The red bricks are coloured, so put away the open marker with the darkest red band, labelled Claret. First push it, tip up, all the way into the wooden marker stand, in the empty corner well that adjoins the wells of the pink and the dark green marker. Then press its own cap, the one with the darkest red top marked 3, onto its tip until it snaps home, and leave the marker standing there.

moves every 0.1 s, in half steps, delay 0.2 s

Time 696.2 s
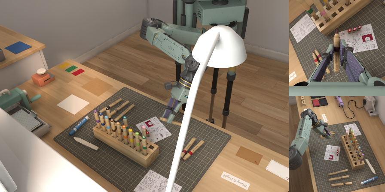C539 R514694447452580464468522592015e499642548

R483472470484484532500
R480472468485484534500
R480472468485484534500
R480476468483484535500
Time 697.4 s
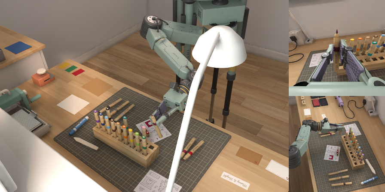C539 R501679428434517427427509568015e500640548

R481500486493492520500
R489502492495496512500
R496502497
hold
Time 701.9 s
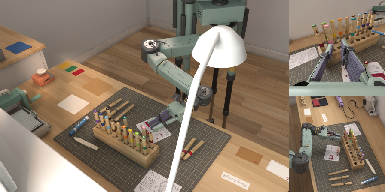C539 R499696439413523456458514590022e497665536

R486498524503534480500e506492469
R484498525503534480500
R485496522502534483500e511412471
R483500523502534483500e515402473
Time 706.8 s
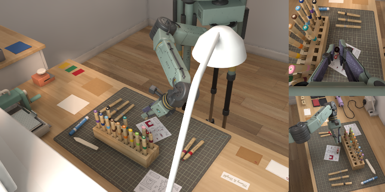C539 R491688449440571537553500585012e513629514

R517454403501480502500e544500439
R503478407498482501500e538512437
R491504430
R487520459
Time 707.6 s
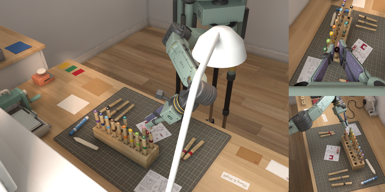C539 R495675421434571524535500594012e525629496

R498512501
R498522501
R499528498
R499528498
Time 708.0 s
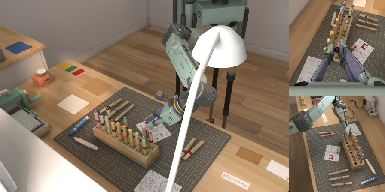C539 R495677421434571524535500594012e525629496

R500526500
R501524502
R500520500
R500518500
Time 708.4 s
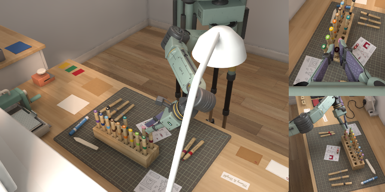C539 R495682421434571524535500594012e524632496

R500516500
R500518500
hold
hold
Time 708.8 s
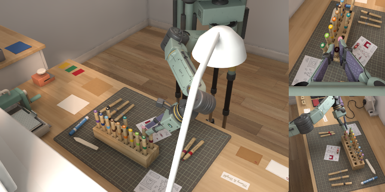C539 R495684421433570524535501594012e523634495

R499510498
R499502498
hold
hold
R500502500
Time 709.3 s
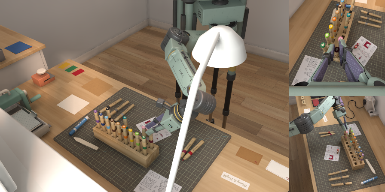C539 R495684421433571524535500594012e523634495

hold
R500502500500500500512
hold
hold
hold
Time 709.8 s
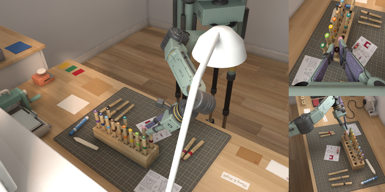C539 R495684421433571524535500594014e523634495

hold
hold
R500496500e504492500
R500482500e507486501
R500468500
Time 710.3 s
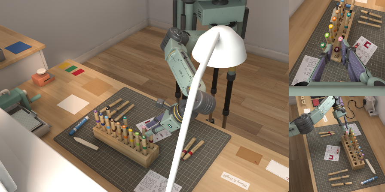C539 R495684421434571524535500594024e523634495

R500474500e498500501
R500490500e490518499
R500500500500500500536e486528499
R501486502497496502500e485510511
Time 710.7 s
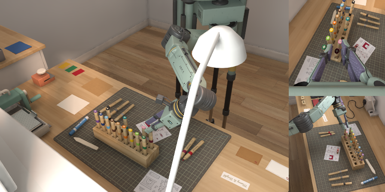C539 R495680421433571524535500594024e524632496

R504464507493490504500
R511452519486484508500
R522454531480478509500
R531464543478476510500
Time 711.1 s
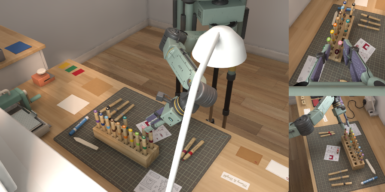C539 R495676422432570520532503595038e521633498

R536476553478476510500
R535492551480478509500e456504582
R532500549482478508500e455528571
R524504539487484505500e465530552
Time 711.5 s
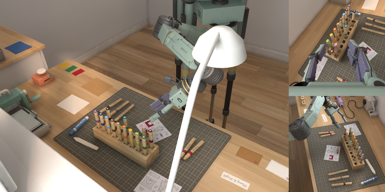C539 R501669429425566499515519597060e514626514

R520506528490490503500
R513504516494496501500
hold
hold
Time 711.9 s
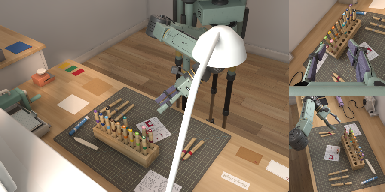C539 R507669438424562482502530595060e507630526

R500500500
hold
hold
hold
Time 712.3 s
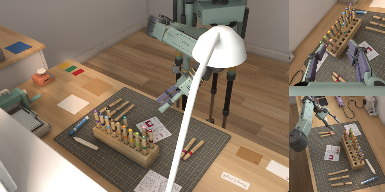C539 R508669439424562481501531595060e507630527

hold
hold
hold
hold
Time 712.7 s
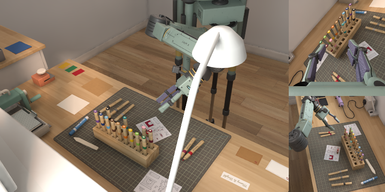C539 R508669439424562481501531595060e507630527

hold
hold
hold
hold
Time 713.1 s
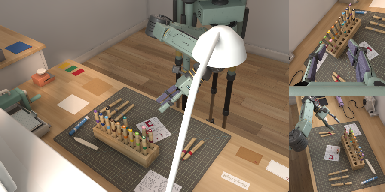C539 R508669439424562481501531595060e507630527

done
